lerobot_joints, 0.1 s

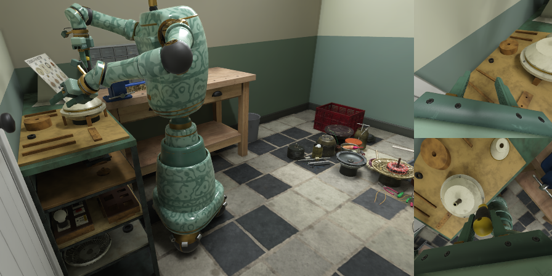R joints 121 36 -96 120 142 -107 -33, 390 -122 1078, 2 -2 -100, -50 -86 1, 32. L joints 80 70 -89 125 39 -31 -150, 525 192 994, 71 -53 -47, -71 -58 -41, 56. Torso joints 311. Base. Camera 487 1224 1237, -42 -80 -42, -87 49 -5
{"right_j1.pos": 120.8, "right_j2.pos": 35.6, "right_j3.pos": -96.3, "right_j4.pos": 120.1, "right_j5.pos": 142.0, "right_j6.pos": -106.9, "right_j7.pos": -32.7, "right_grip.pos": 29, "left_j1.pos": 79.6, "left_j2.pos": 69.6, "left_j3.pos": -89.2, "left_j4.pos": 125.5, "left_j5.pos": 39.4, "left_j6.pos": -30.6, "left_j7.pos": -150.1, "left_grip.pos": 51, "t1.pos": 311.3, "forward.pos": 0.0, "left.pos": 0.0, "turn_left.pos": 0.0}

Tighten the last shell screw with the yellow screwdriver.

{"right_j1.pos": 118.1, "right_j2.pos": 34.6, "right_j3.pos": -89.9, "right_j4.pos": 121.1, "right_j5.pos": 145.0, "right_j6.pos": -112.0, "right_j7.pos": -50.9, "right_grip.pos": 0, "left_j1.pos": 79.5, "left_j2.pos": 69.6, "left_j3.pos": -89.2, "left_j4.pos": 125.4, "left_j5.pos": 39.4, "left_j6.pos": -30.5, "left_j7.pos": -150.1, "left_grip.pos": 51, "t1.pos": 311.3, "forward.pos": 0.0, "left.pos": 0.0, "turn_left.pos": 0.0}
